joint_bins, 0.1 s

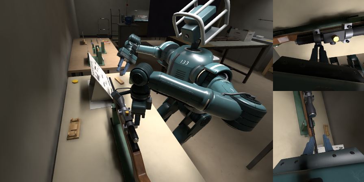R joints 87 46 -62 125 -103 73 -20, 448 -64 297, 51 51 -69, 81 -2 59, 30. L joints 110 54 -97 97 -77 98 20, 467 277 235, 0 0 -100, -40 -92 0, 6. Torso joints 332. Base. Camera 622 625 629, -31 -77 -55, -94 33 7

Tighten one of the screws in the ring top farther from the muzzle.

128 128 128 127 128 128 128 70 127 128 129 127 128 128 126 38 128 128 128 128
